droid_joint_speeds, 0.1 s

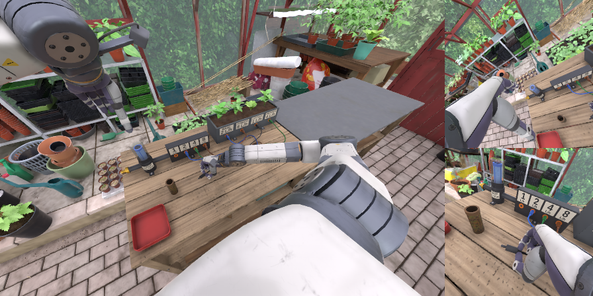R joints 15 66 -46 117 38 -36 63, 459 -230 844, -1 42 -91, 100 0 0, 0, tips 17 37 106, 19 54 107, 7 45 63, -11 43 56, -22 42 51. L joints 111 12 -83 97 -105 96 -97, 518 -52 1228, 0 0 -100, -100 0 0, 96, tips 15 12 123, 21 -106 124, 4 -106 125, -13 -107 122, -28 -104 102. Torso joints 741. Base. Camera 111 -51 1452, 52 -43 -74, -63 -77 0

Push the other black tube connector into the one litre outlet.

[-0.13, -0.40, 0.26, 0.14, -0.67, -0.73, 0.77, 1.00, -0.001, 0.010, -0.011, 0.006, 0.000, -0.011, 0.000, 0.000, 0.000, 0.000, 0.000, 0.000, 0.000, 0.000, 0.000, 0.00, 0.00, 0.00, 0.00, 0.00, 0.00, 0.00, 0.00, 0.000, 0.000, 0.000, 0.000, 0.000, 0.000, 0.000, 0.000, 0.000, 0.000, 0.000, 0.000, 0.000, 0.000, 0.000, 0.000, 0.000, 0.000, 0.00]
